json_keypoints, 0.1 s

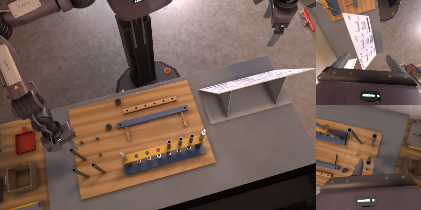R 451 -514 208, 34 4 -94, 11 -99 0, 30. L 464 297 475, 0 0 -100, -86 50 0, 110. Base. Camera 831 -284 1216, -36 15 -92, 45 89 -3
{"right": {"points": [410.7, -518.3, 320.9, 448.4, -488.5, 208.1, 453.8, -538.6, 207.9]}, "left": {"points": [464.6, 297.6, 595.0, 408.0, 330.2, 475.2, 520.3, 264.7, 474.9]}, "base": [0.0, 0.0, 0.000]}

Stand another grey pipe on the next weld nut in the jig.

{"right": {"points": [410.9, -518.1, 306.5, 449.2, -491.8, 193.8, 453.9, -535.0, 193.6]}, "left": {"points": [464.5, 297.7, 595.1, 407.9, 330.2, 475.2, 520.2, 264.7, 474.9]}, "base": [-0.1, 0.0, 0.000]}
